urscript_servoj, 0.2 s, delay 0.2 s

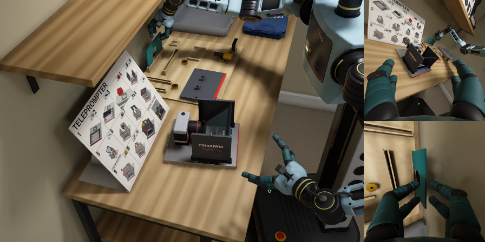R joints 46 45 -20 67 39 -79 19, 626 -494 155, 43 -17 -89, 82 -33 46, 17, tips 19 -17 131, 19 16 131, -19 16 131, -19 -17 131. L joints 87 124 -120 125 -13 54 -172, 314 291 214, 48 -85 -20, -68 -51 53, 112, tips 19 66 131, 19 -66 131, -19 -66 131, -19 66 131. Torso joints 703. Base. Camera 521 958 1024, 1 -72 -69, -100 3 -5
servoj([0.7961, 0.7776, -0.3508, 1.1700, 0.6758, -1.3860, 0.3249]) # right
rq_move(217) # right
set_thumb([0.019, -0.017, 0.131]) # right
set_index([0.019, 0.016, 0.131]) # right
set_middle([-0.019, 0.016, 0.131]) # right
set_ring([-0.019, -0.017, 0.131]) # right
servoj([1.5157, 2.1605, -2.0862, 2.1838, -0.2254, 0.9419, -3.0100]) # left
rq_move(0) # left
set_thumb([0.019, 0.066, 0.131]) # left
set_index([0.019, -0.066, 0.131]) # left
set_middle([-0.019, -0.066, 0.131]) # left
set_ring([-0.019, 0.066, 0.131]) # left
set_torso([0.703])
set_base([0.000, 0.000, 0.0000])

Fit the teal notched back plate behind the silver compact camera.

servoj([0.7831, 0.7774, -0.3527, 1.1712, 0.6676, -1.3676, 0.3267]) # right
rq_move(216) # right
set_thumb([0.019, -0.016, 0.131]) # right
set_index([0.019, 0.017, 0.131]) # right
set_middle([-0.019, 0.017, 0.131]) # right
set_ring([-0.019, 0.065, 0.131]) # left
set_base([0.000, 0.000, 0.0002])
